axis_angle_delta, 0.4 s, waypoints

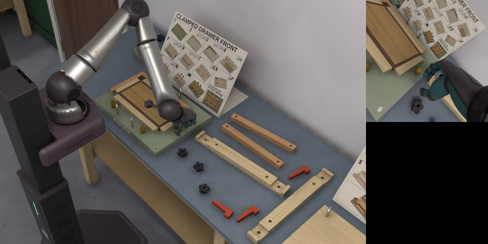R 420 -168 85, 0 -1 -100, 92 38 -1, 32, tips 15 23 124, 24 70 125, 6 71 125, -10 41 66, -22 40 59. Base. Camera -437 -1155 1440, 46 53 -71, 75 -66 0

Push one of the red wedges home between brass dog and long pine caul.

position: -3.8 -5.8 0.0; rotation: 0.01 0.00 1.00 32.1; gripper: 3.3; thumb: 0.0 0.0 0.0; index: 0.0 0.0 0.0; middle: 0.0 0.0 0.0; ring: 0.0 0.0 -0.1; little: 0.1 -0.1 0.1
base: 0.0 0.0 0.0
